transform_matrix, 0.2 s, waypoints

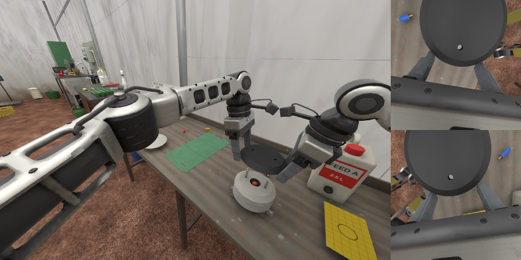R 407 -225 197, 17 20 -96, 79 -62 1, 74. L 482 -128 196, -17 -20 -96, -79 61 1, 75. Base. Camera 131 6 459, 87 5 -48, 6 -100 0
right matrix: 0.595 0.786 0.169 0.407 0.760 -0.619 0.201 -0.225 0.263 0.009 -0.965 0.197; gripper: 0.074
left matrix: -0.586 -0.793 -0.167 0.482 -0.767 0.609 -0.203 -0.128 0.263 0.009 -0.965 0.196; gripper: 0.075
base: 0.000 0.000 0.000

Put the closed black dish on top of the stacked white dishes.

right matrix: 0.592 0.787 0.172 0.408 0.758 -0.617 0.214 -0.221 0.275 0.004 -0.962 0.172; gripper: 0.073
left matrix: -0.592 -0.788 -0.170 0.477 -0.760 0.616 -0.210 -0.133 0.270 0.005 -0.963 0.172; gripper: 0.073
